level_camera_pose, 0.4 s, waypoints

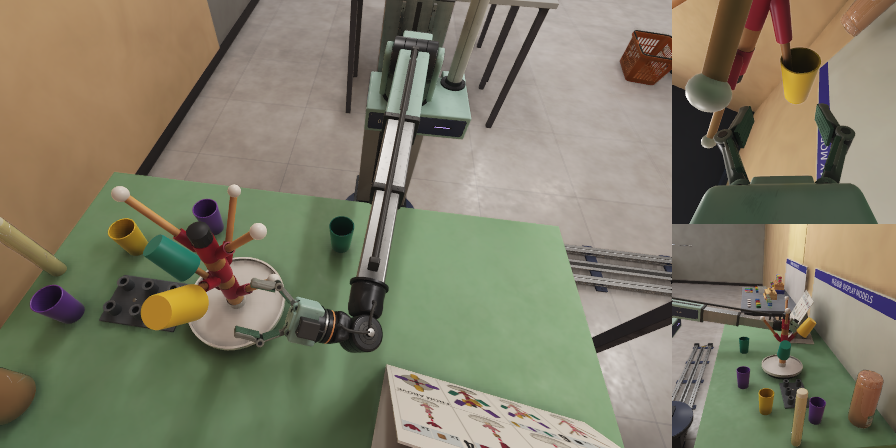R -147 569 218, -91 -41 7, -31 55 -78, 78. Base. Camera 815, 2 82 58, 100 -2 0
R463642304409459507469555422078 B500500500

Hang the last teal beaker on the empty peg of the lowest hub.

R484647323401488507488547413082
